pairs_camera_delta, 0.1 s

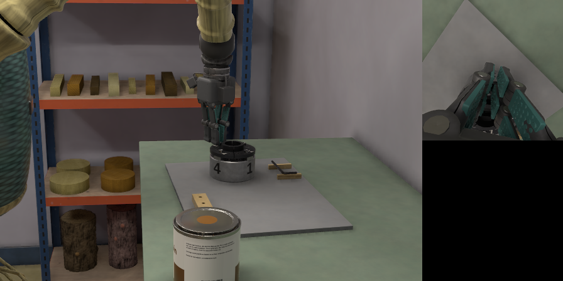R 10 -12 1517, -2 96 29, 80 -16 58, 8. Base. Camera 517, 2 -96 -29

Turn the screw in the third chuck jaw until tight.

position x=+2 y=+0 z=+2 rotation rx=-0.2 ry=+9.6 rz=+2.9 grip=-8 | base forward=+0 left=+0 turn_left=+0.0
